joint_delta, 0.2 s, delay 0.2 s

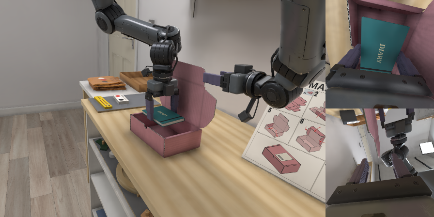R joints 37 50 -78 79 -30 60 19, 382 -136 254, -11 99 -7, -99 -11 0, 60. L joints 24 14 -69 87 -72 -64 54, 289 12 95, 6 1 -100, 99 10 6, 89. Torso joints 638. Base. Camera -92 -693 402, 45 83 -34, 89 -46 6

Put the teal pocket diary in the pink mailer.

L523486409400690564378491 B500500500
